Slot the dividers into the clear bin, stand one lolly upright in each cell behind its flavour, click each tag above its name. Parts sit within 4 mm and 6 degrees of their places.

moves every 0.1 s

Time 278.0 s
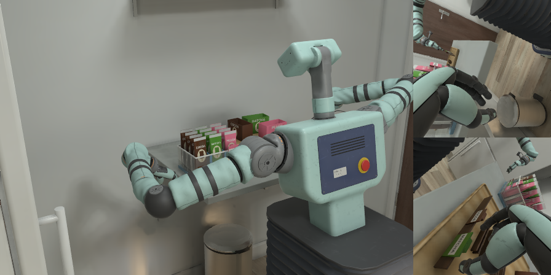C520 R604659678487597522414500449038t513505604i513574606m505537562e687596644 L458673597498593536404508474013t512473604i521447605m505448605e462640511

R500506499500499500500
R500512499t500503500i500498500e495501506
R500513499t500505500i500496500
R500511499
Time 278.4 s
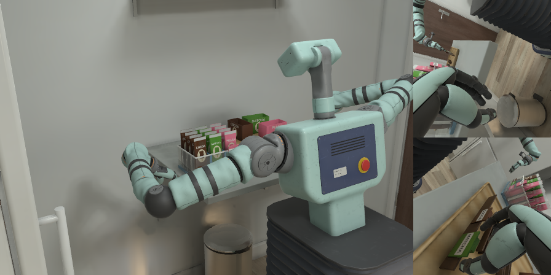C520 R604663678487597522415500448035t513507604i513572606m505537562e686596645 L458673597498593536404508474013t512473604i521447605m505448605e462640511

R501506499t500504500i500496500
R501501499t500504500i500496500
Rt500504500i500496500
Rt500499500i499500500
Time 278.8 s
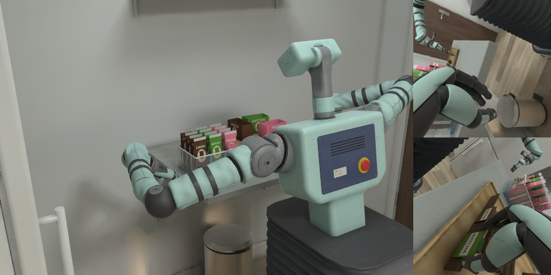C520 R604665678487597522415500448030t513511604i513569606m505537562e686597646 L458673597498593536404508474013t512473604i521447605m505448605e462640511

Rt500503500i500497500m500500499
Rm500500497
R501498499t500504500i500496500
R501493499t500504500m500500497
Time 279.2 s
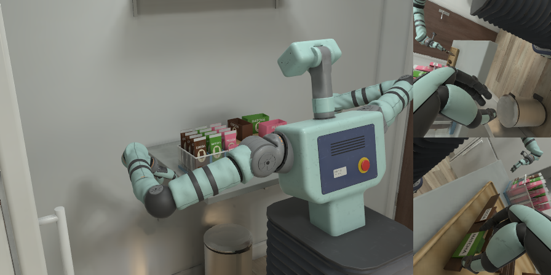C520 R604665678487597522415500448030t513511605i513568606m505537560e686597646 L458673597498593536404508474013t512473604i521447605m505448605e462640511

R500486499
R499475499t500504500i500496500m500500498
R498465498
R493457495
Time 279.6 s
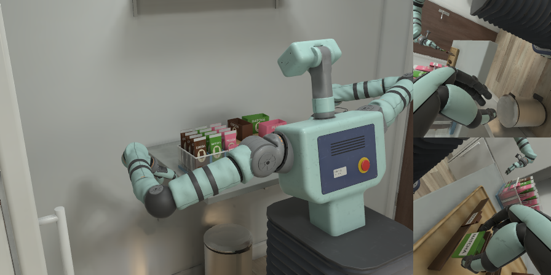C520 R603653677487597522415500448029t513511605i512568606m505537558e687594643 L458673597498593536404508474013t512473604i521447605m505448605e462640511

R487453493
R479455490
R473459487
R466469484
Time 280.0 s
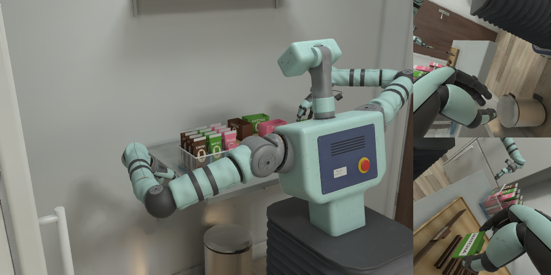C520 R593634672487597522415501448029t513511605i512568606m505537557e684591645 L458673597498593536404508474013t512473604i521447605m505448605e462640511

R460479481e476493521
R456488480499501501500e470492523
R454495479
R454498478
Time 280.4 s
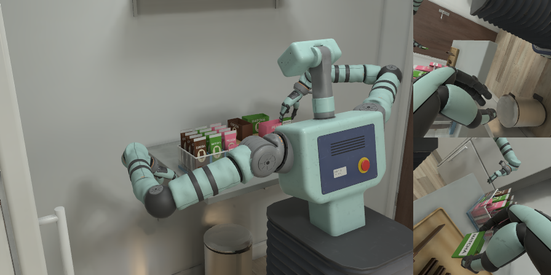C520 R573630663488597522414500449029t513511605i512568606m505537557e672588655 L458673597498593536404508474013t512473604i521447605m505448605e462640511

R454499478500501501500
R454500478
R454499478e454490515
R454499478
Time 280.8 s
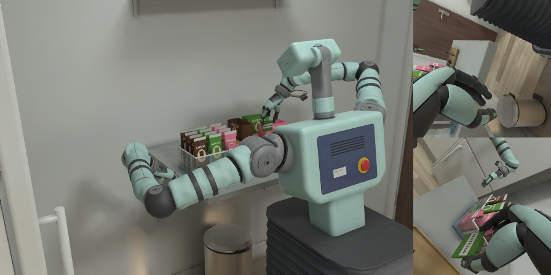C520 R553630652488597522414500449029t513511605i512568606m505537557e652585662 L458673597498593536404508474013t512473604i521447605m505448605e462640511

R454499479
R454499479500501501500
R454500479
R455499479t499504499i501496499
